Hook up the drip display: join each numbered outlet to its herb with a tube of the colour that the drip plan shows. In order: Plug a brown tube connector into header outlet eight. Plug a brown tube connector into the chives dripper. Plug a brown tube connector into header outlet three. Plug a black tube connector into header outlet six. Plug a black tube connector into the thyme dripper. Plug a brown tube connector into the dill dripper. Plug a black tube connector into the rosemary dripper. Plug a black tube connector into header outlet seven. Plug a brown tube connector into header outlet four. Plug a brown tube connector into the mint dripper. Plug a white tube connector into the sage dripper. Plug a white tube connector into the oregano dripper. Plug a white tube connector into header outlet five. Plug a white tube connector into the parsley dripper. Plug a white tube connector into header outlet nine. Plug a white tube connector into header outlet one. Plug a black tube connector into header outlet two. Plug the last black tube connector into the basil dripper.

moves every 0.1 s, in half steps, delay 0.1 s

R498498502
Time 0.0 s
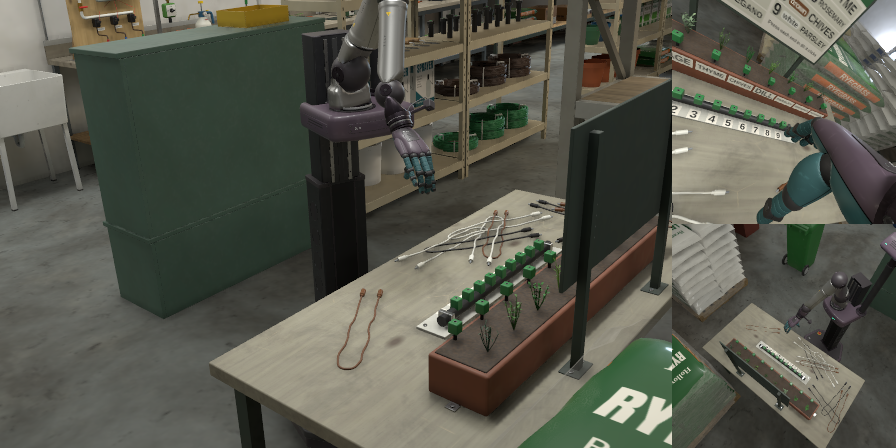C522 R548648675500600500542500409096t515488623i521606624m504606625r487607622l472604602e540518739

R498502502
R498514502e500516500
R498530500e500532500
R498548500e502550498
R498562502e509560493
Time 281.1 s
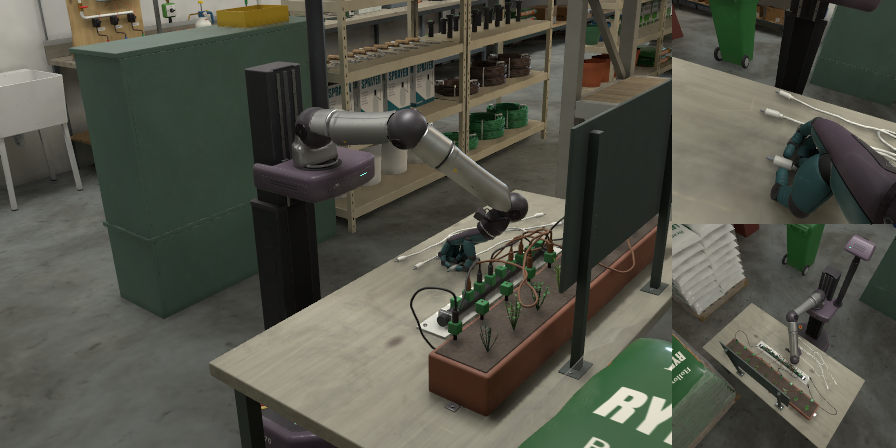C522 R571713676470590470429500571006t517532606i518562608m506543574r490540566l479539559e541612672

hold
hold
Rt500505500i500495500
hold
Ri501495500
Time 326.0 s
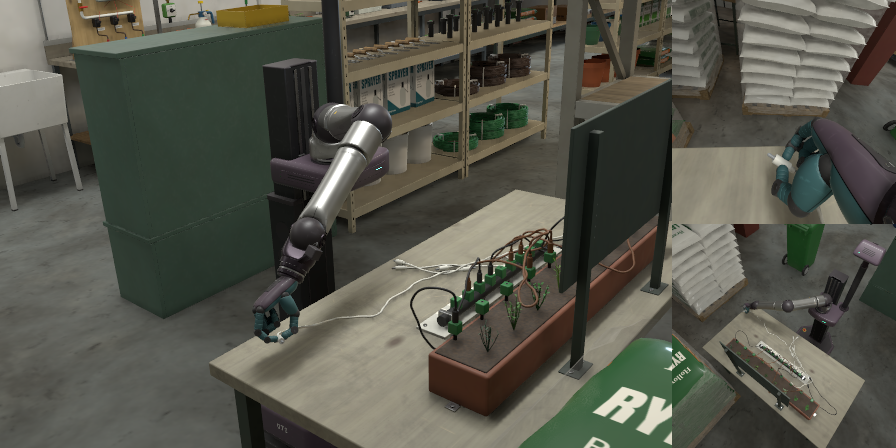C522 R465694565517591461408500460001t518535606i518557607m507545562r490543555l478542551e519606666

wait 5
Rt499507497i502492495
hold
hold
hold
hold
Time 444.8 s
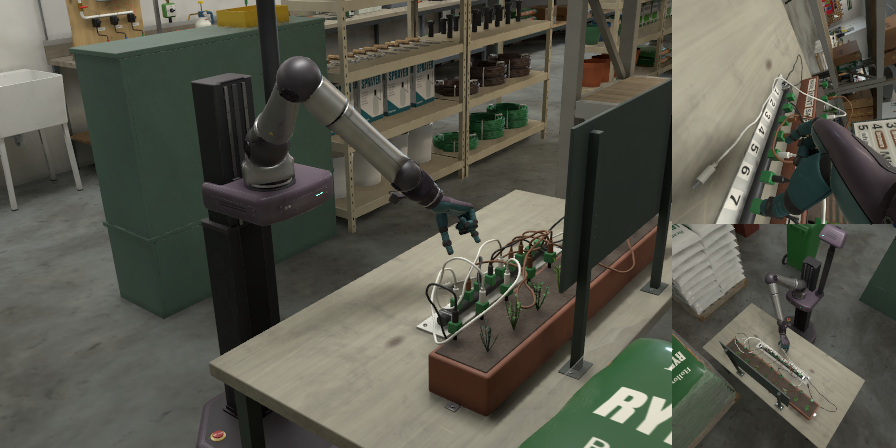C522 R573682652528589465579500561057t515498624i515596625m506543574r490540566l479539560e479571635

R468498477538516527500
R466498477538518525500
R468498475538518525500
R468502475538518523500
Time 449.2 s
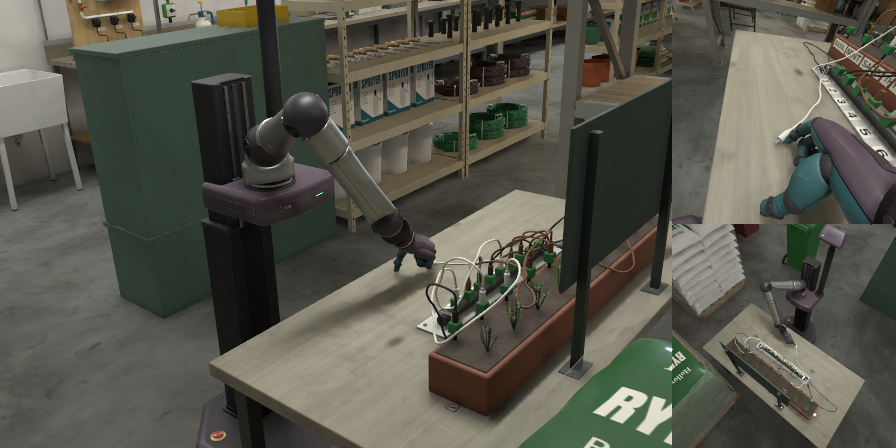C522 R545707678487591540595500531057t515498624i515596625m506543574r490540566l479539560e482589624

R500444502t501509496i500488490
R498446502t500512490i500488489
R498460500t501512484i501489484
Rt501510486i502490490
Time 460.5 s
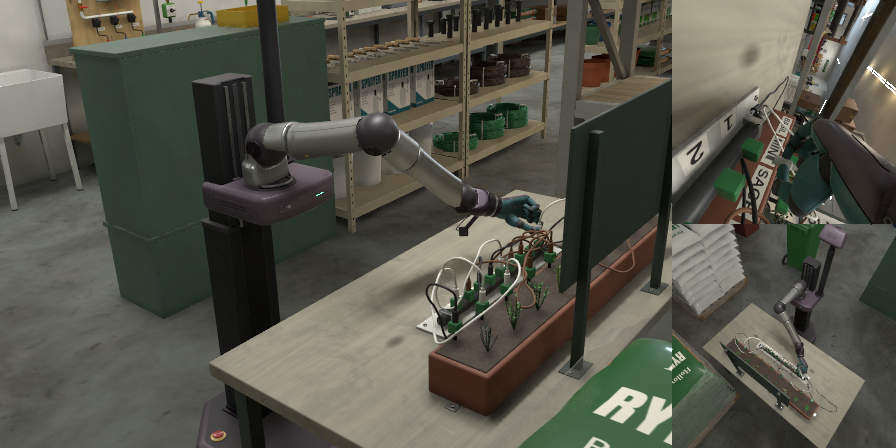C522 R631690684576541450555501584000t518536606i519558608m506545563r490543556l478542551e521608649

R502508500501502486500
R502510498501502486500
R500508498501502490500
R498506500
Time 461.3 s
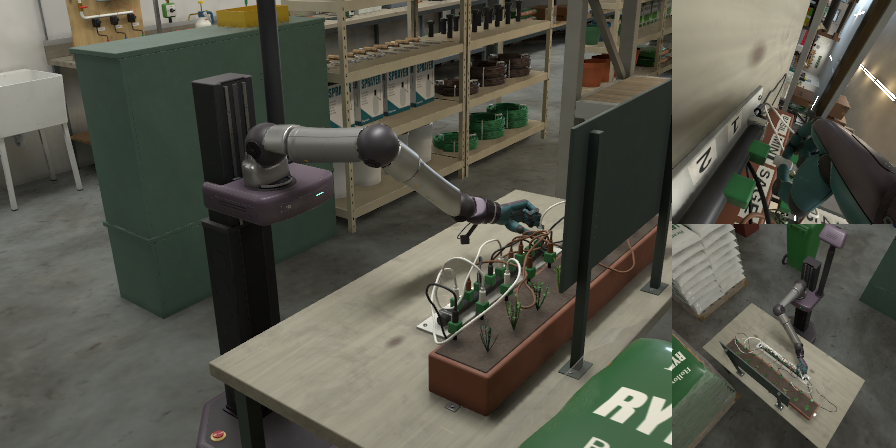C522 R632692684578536449556497583000t518536606i519558608m506545563r490543556l478542551e521615647

hold
hold
hold
R496502502
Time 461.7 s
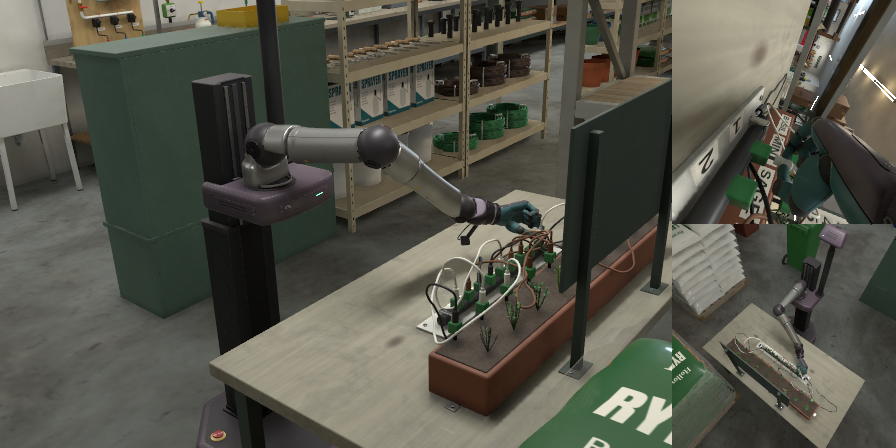C522 R632693684578536449556497583000t518536606i519558608m506545563r490543556l478542551e521615647

R496504502
R496508500
R496514500502500500500
R494518500e499524494
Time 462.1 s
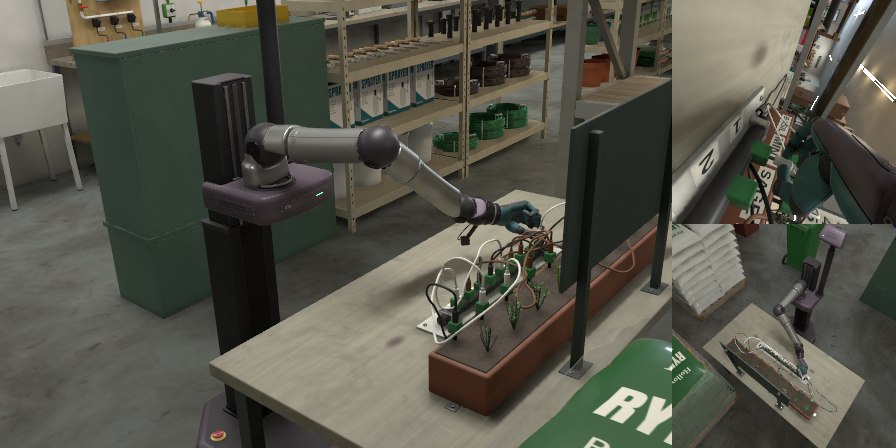C522 R632693684578536449556497583000t517536606i519558608m506545563r490543556l478542551e522615647

R494520500
R494520500502500500500
R494518500
R492518501
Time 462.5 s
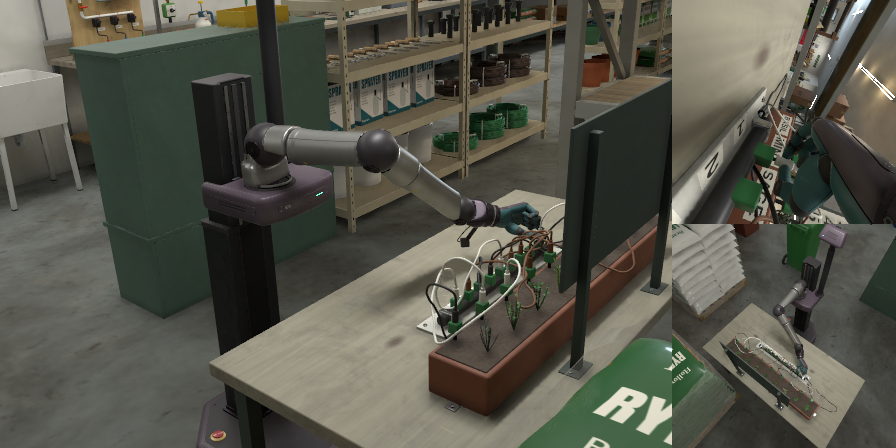C522 R632694684578536449556495583000t516536605i519558608m506545563r490543556l478542551e521618647

hold
R492510501500500498500
R492510501
hold
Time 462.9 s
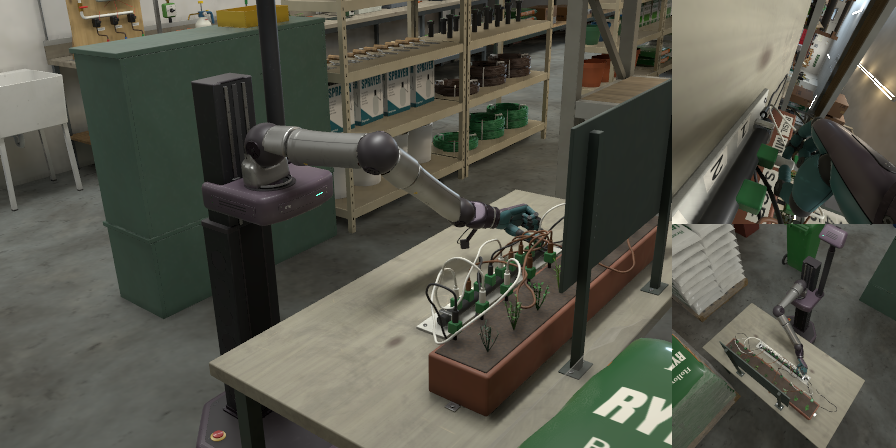C522 R632695684579535449556495583000t516537606i519558608m506545563r490543556l478542551e521619646

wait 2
R492504501
R492500501502498502500t504512493i503487492
Rt501504498i501495498
Rt500499500i500501500
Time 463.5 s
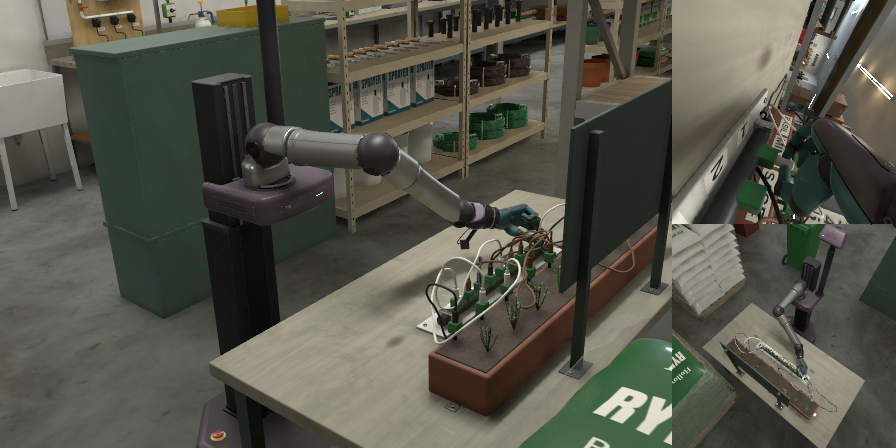C522 R632695684579535449556494583000t516536606i518558608m506545563r490543556l478542551e521619646

R494500501t500496501i500503500
Rt500495501i500505499
hold
Rt500498500m500499502r500499502l500499501
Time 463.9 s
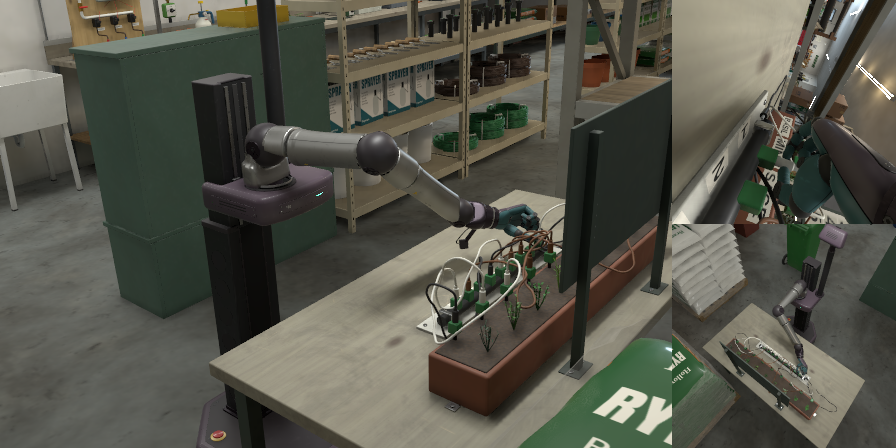C522 R631695684579536450555494583005t516533606i518561608m506545563r490543556l478542551e521619646

Rt501498499m500499506r500498504l500498504
R496498500r500497505l501497504
R488496505t501498500m500500506r500499506l501499505
R477496512t501498500m500500506
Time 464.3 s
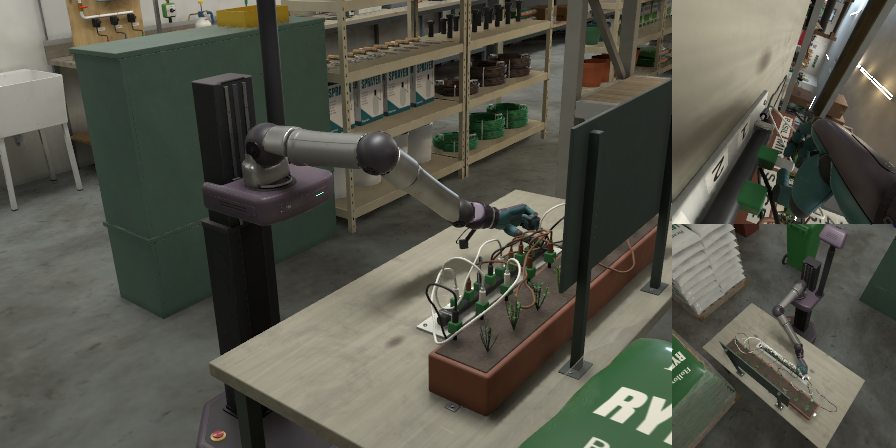C522 R631695684579536450555494583007t517531606i518563607m506544568r490541559l478540554e521619646

R464492521t501498501r500500504l500500503
R456486526t501498501
R451464530t500500501i499500500r500500502l500500502e492466495
R451442530m500500501
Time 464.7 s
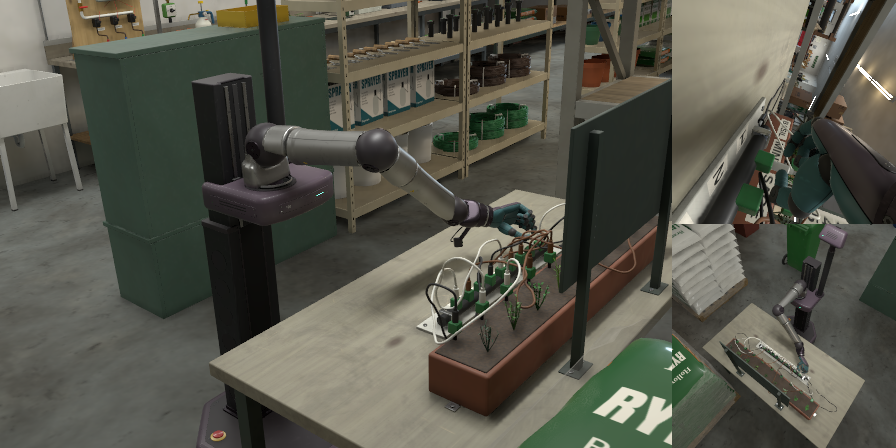C522 R627695687579536450555494583009t518529606i518564607m506544573r490540565l478539558e520616645

R456424526t500501500r500500501
R464420523
R477440514
R487466507
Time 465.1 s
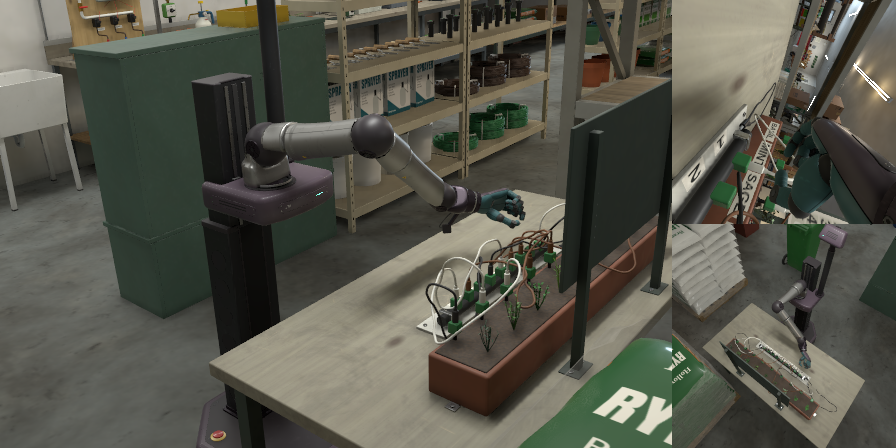C522 R620684692579536450555494583009t518530607i518564608m506543574r490540566l478540559e518606645

hold
hold
hold
hold
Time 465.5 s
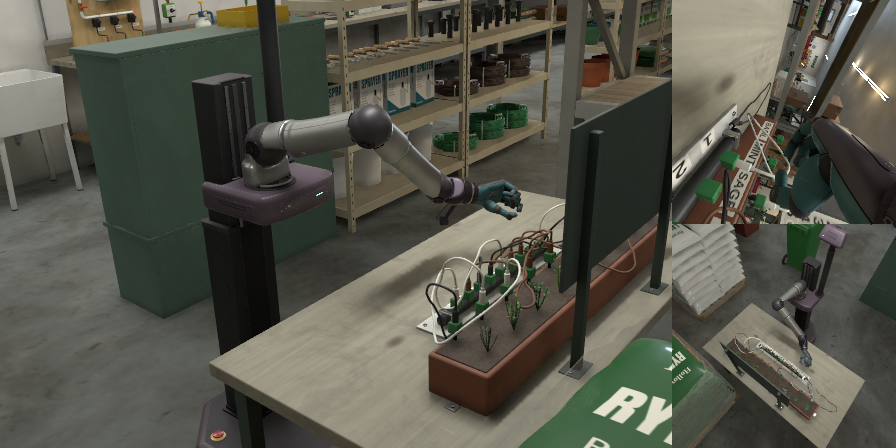C522 R619680693579536450555494583009t518530607i518564608m506543574r490540566l478540559e517602646

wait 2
B500503500
B500509500
B500517500
B500524500
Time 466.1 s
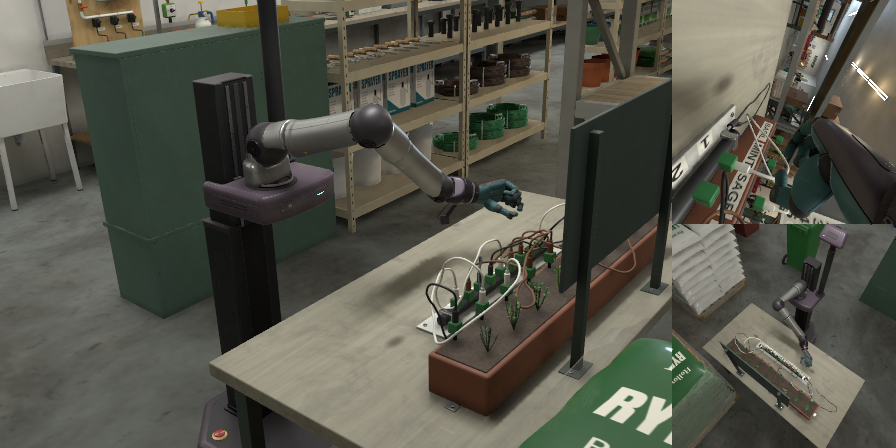C522 R620680694579536450555494583009t518530607i518564608m506543574r490540566l478540559e518602647

B501530501
B501536501
B501542501
B500548500
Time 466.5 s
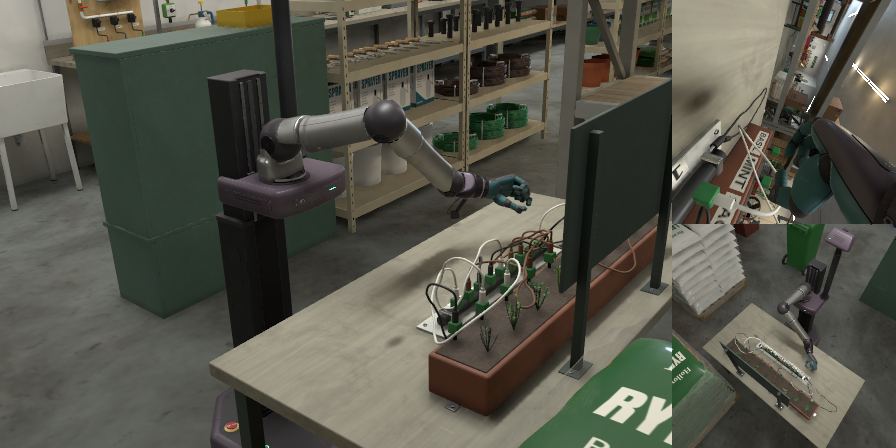C522 R629680704579536450555494583009t518530607i518564608m506543574r490540566l478540559e527602656

B500553500
R498498502 B501558501
B501561501
B501564501
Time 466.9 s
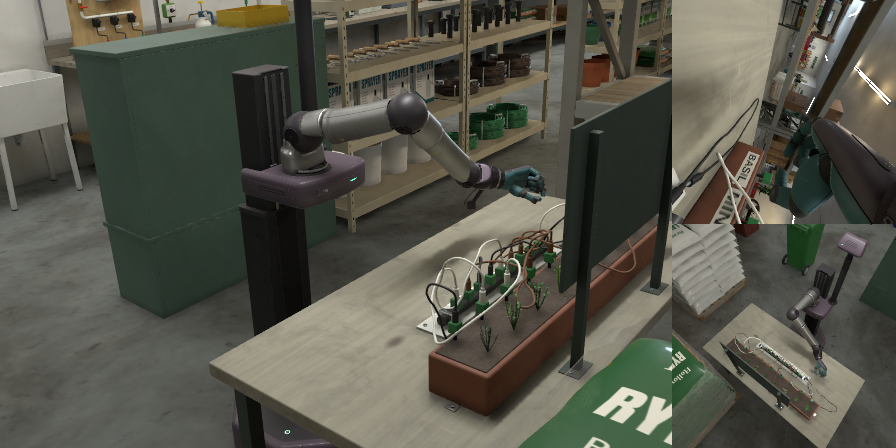C522 R645680722579536451555494583009t518530607i518564608m506543574r490540566l478540559e541602672

B501567501
B501570501
B501571501
B501571501
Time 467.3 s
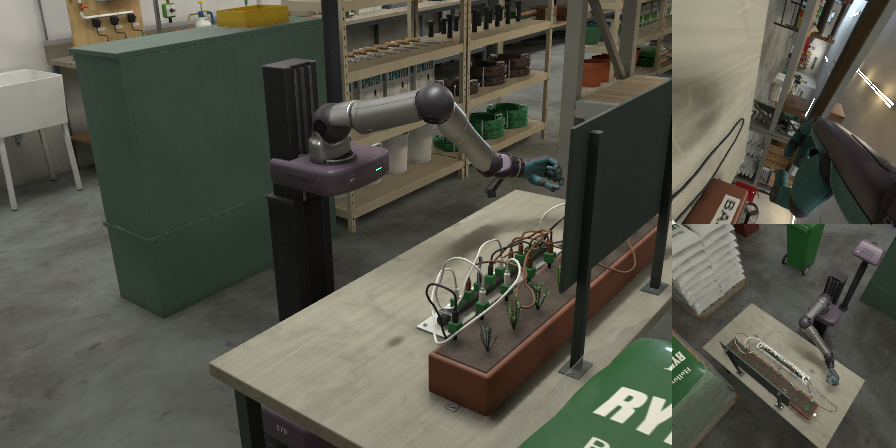C522 R664680744579536451555494584009t518530607i518564608m506543574r490540566l478540559e560602694

B501571501
B501571500
B501569500
B501567501
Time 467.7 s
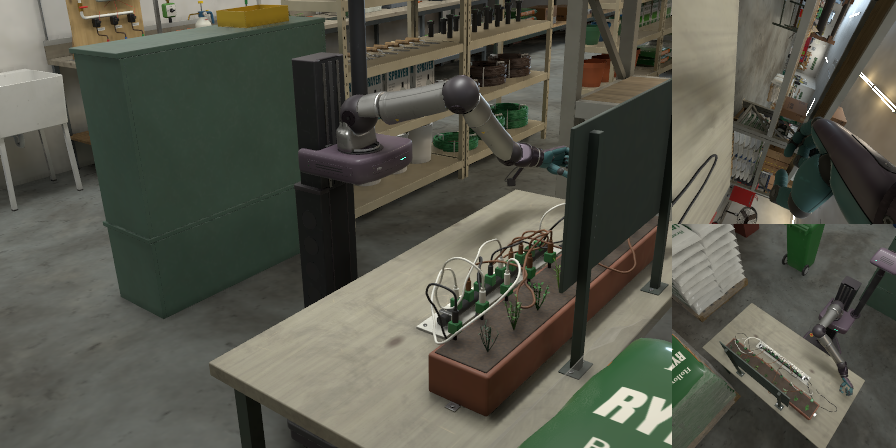C522 R686681770579536451555494584009t518530607i518564608m506543574r490540566l478540559e585602722

B501564501
B501561501
B501557501
B501553501
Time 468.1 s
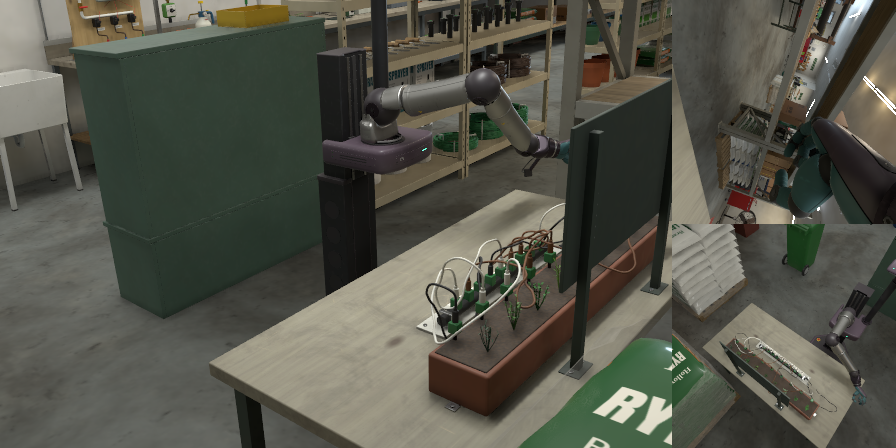C522 R702680788579536451554494584009t518530607i518564608m506543574r490540566l478540559e599602737

B500548500
B500542500
B500536500
B501529501
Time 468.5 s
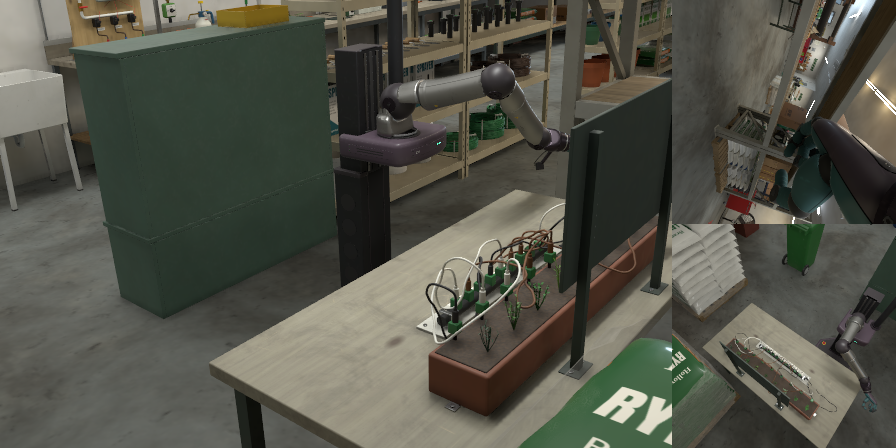C522 R715680803579536451554494584009t518530607i518564608m506543574r490540566l478540559e612602753

B501523501
B501516500
B500510500
hold
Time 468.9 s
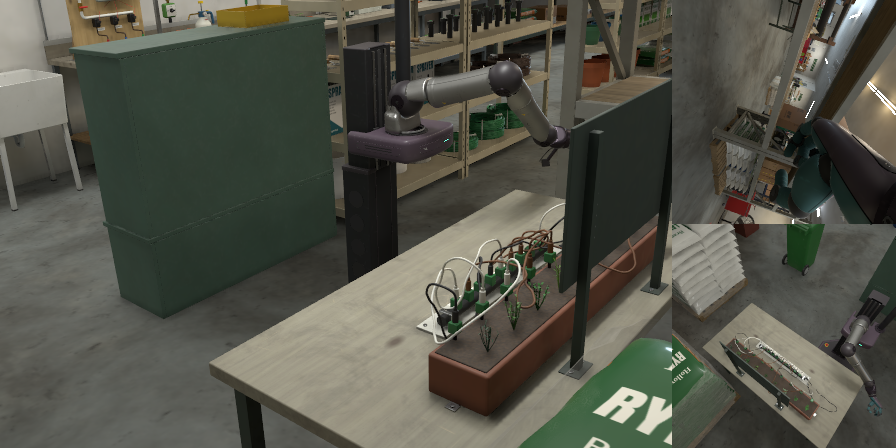C522 R721681809579536451554494584009t518530607i518564608m506543574r490540566l478540559e619602760

hold
hold
hold
hold
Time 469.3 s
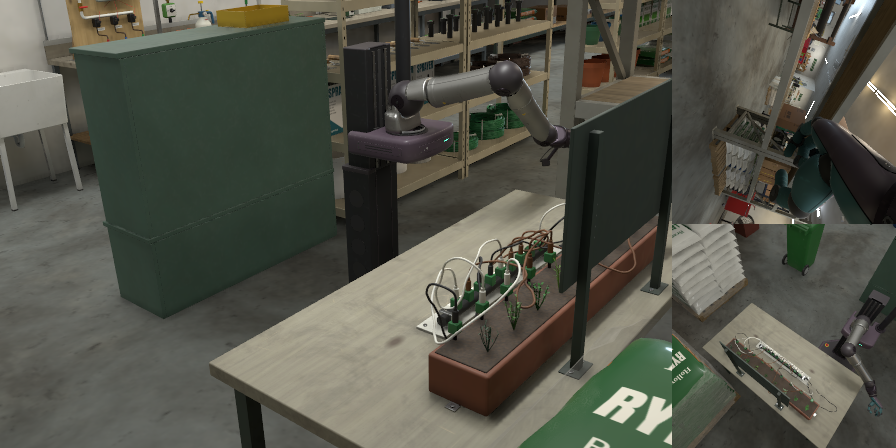C522 R721680810579536451554494584009t518530607i518564608m506543574r490540566l478540559e620602761

B500498500
B500491499
B500479499
B499466498
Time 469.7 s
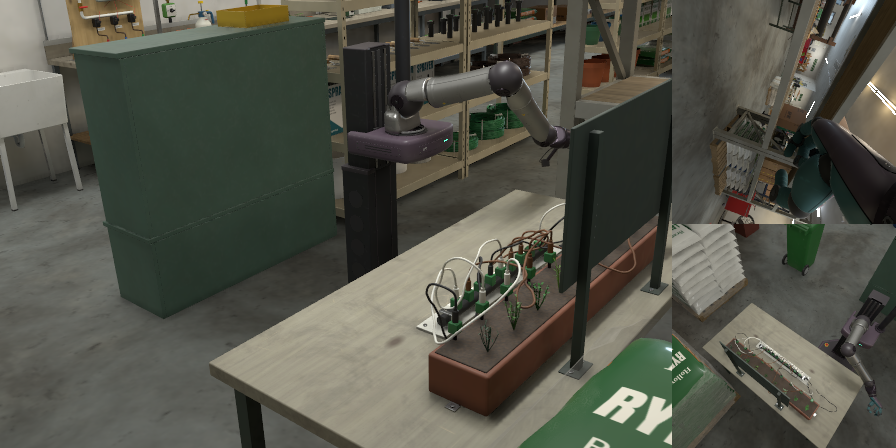C522 R720681808579536451554495584009t518530607i518564608m506543574r490540566l478540559e619602760

B499455497
B499446496
B499439496
B499435496
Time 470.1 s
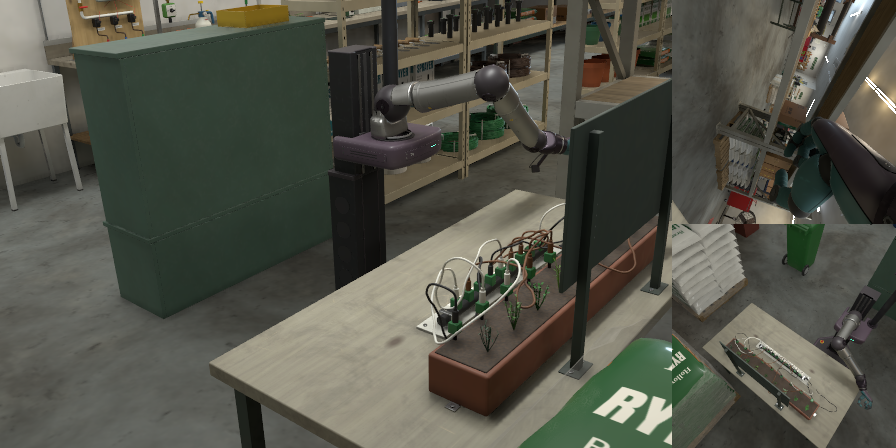C522 R706680791579536450555494583009t518530607i518564608m506543574r490540566l478540559e607602746

B499434496
B499436496
B499440496
B499446496
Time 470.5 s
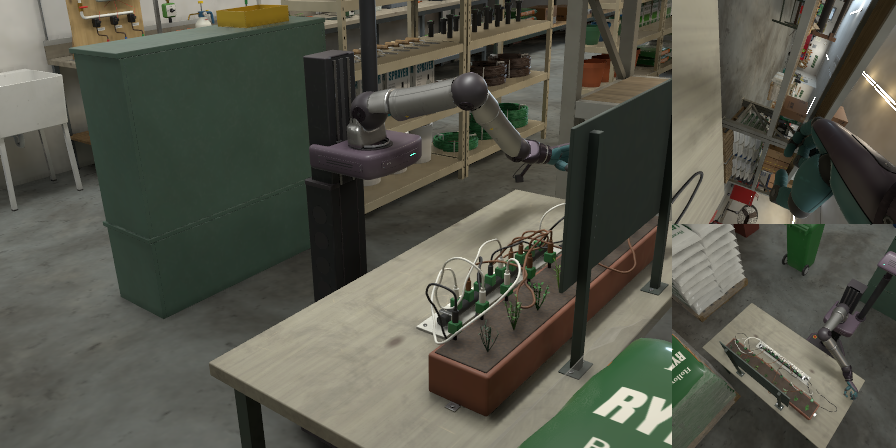C522 R685680766578536449556494583009t518530607i518564608m506543574r490540566l478540559e583602720

B499455497
B500466498
B500478499
B500490499
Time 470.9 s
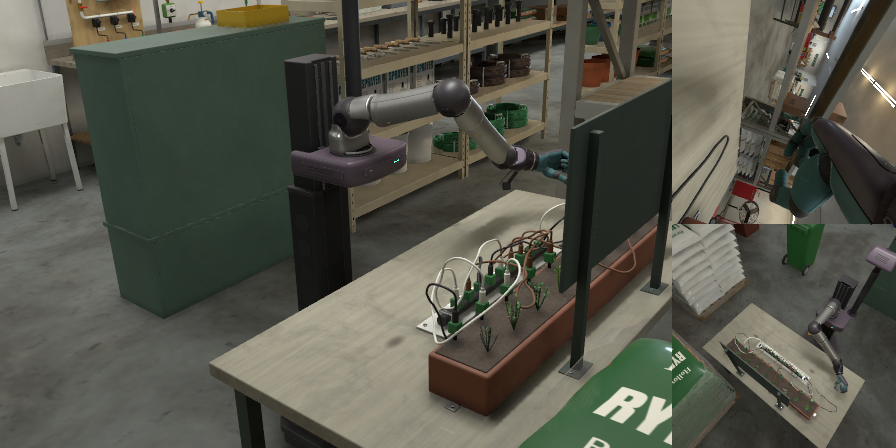C522 R675680754578536449557494582009t518530607i518564608m506543574r490540566l478540559e574602710

hold
hold
hold
hold
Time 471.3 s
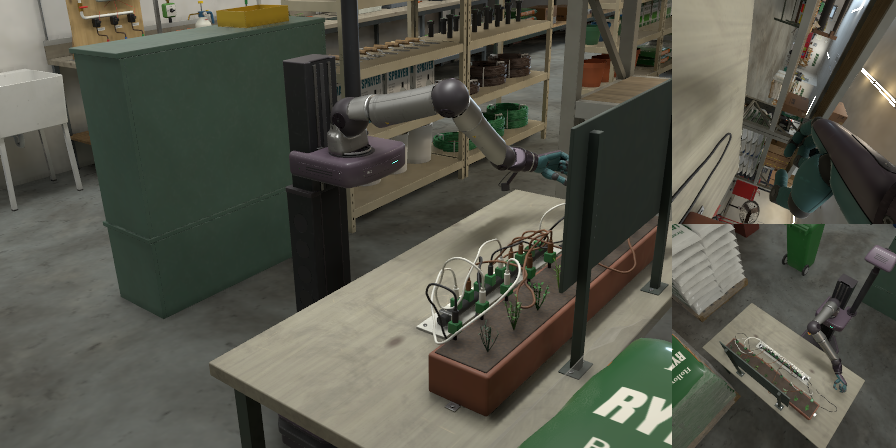C522 R674681753578536449557494582009t518530607i518564608m506543574r490540566l478540559e572602708

hold
R508498495507500513500t499490500i499511500
R519498492516500525500t498484503i498516503
R523496490523502534500
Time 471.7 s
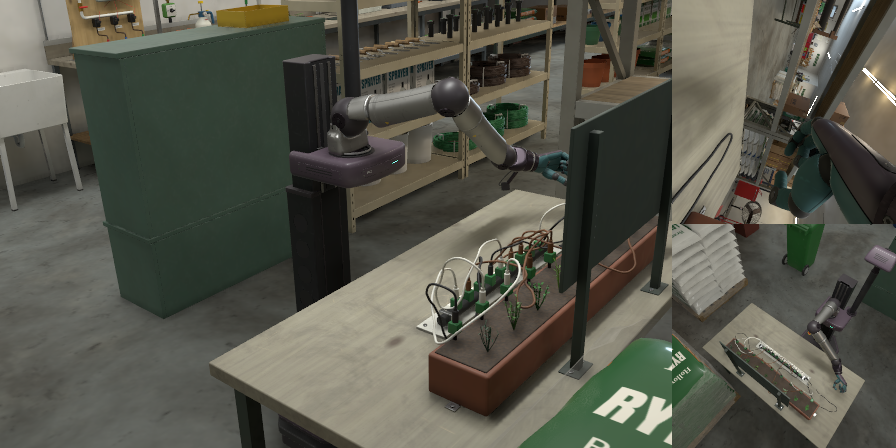C522 R675681753577540449557495582017t517525607i517569608m506544574r490540566l478540559e572602708

R519496492527506538500
R517494493529512539500
R515494493529516539500
R512494495529522537500
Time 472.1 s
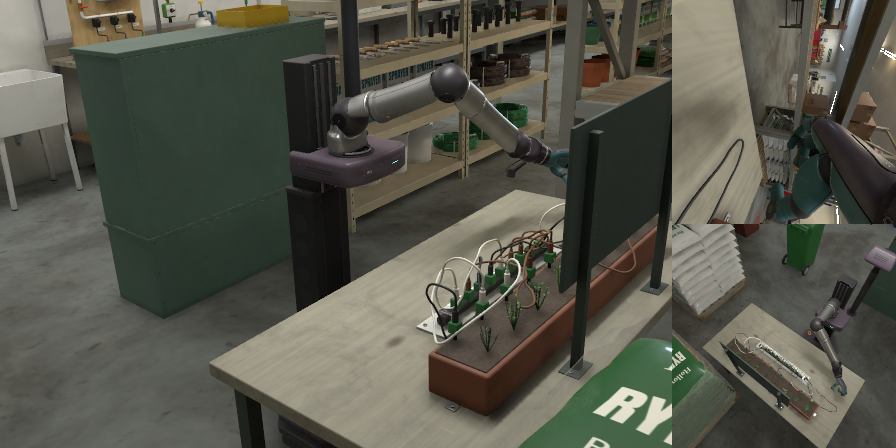C522 R678682751564562454561495579033t516514610i516580610m506544574r490540566l478540559e572594712

R512494495527526534500
R512494495528530530500
R512494495528530528500
R513496493530532527500
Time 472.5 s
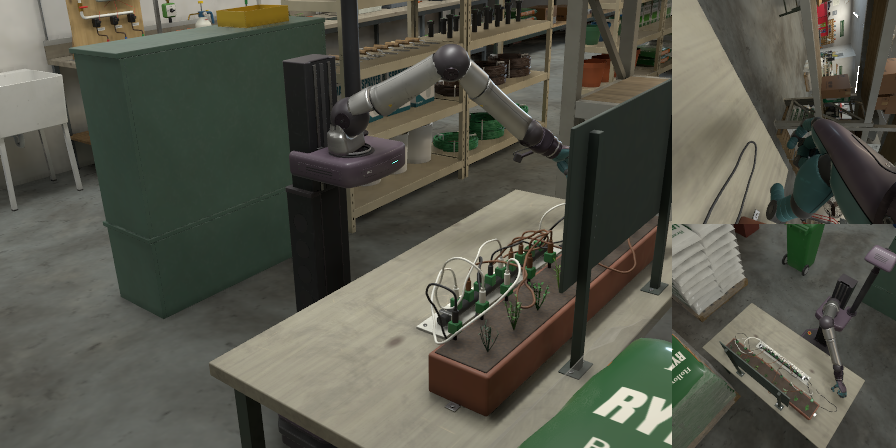C522 R680683751544579458572496569033t516514610i516580610m506544574r490540566l478540559e575583727

R513494493530532525500
R514490495532532523500
R514488495532532523500
R513488493532532521500
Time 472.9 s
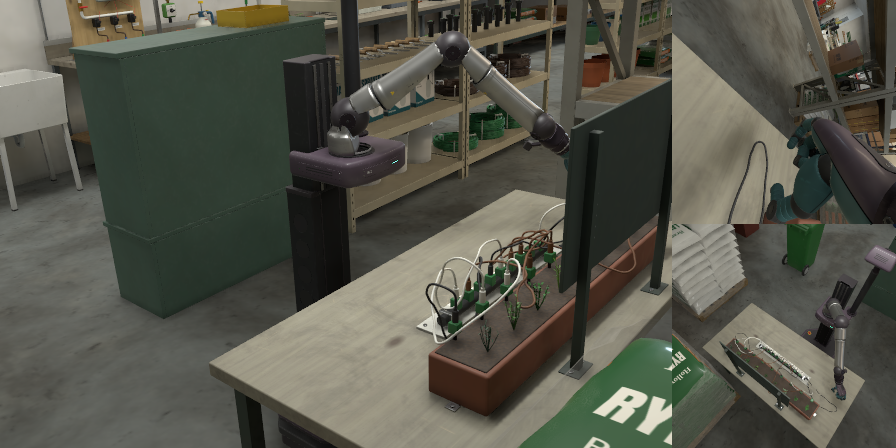C522 R682683750525591467584496554033t516514610i516580610m506544574r490540566l478540559e579578750

R511494491532532521500
R509498491533530519500
R509500491535530517500
R509500491537530515500e519536508
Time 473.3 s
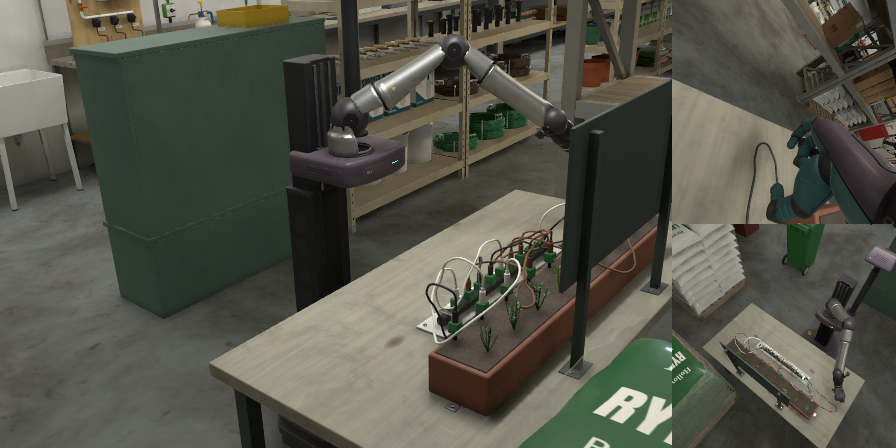C522 R683683749510598482592498539033t516514610i516580610m506544574r490540566l478540559e583582764

R511500491537532513500e518536498
R511502493537532513500
R511502493537532511500
R509502493539530509500
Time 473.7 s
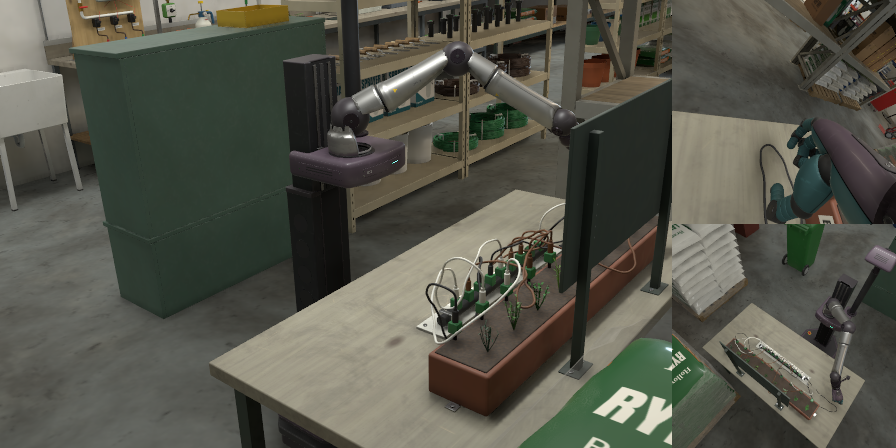C522 R685683749501600502598499521033t516514610i516580610m506544574r490540566l478540559e585587764

R509502493540530505500
R507504493540530503500
R506506495540532501500
R507508493536534501500
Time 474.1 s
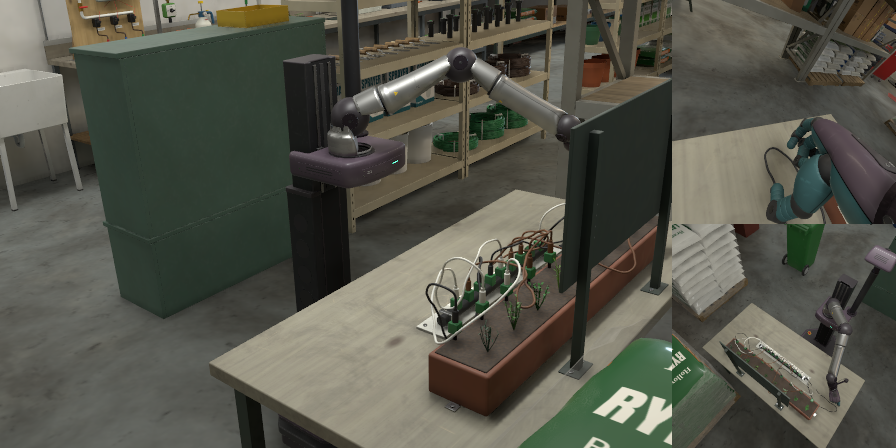C522 R687684749500597524600499504033t516514610i516580610m506544574r490540566l478540559e587590759

R508510495532538499500
R506514495524542498500
R506516497514546497500
R504516496506550499500
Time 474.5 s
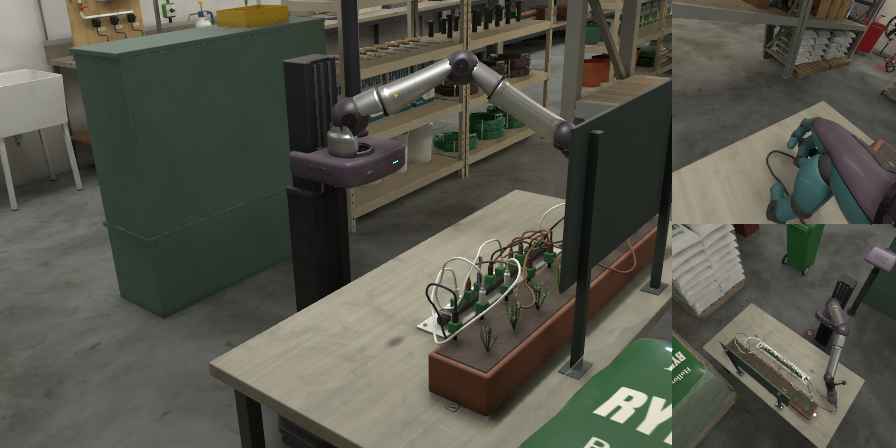C522 R689686748507591540598500482033t516514610i516580610m506544574r490540566l478540559e587592755

R502518500502550498500e502498552
R500518498500550500500e501504562
R500520500500550500500e502512570
R498524498500552500500e503524583
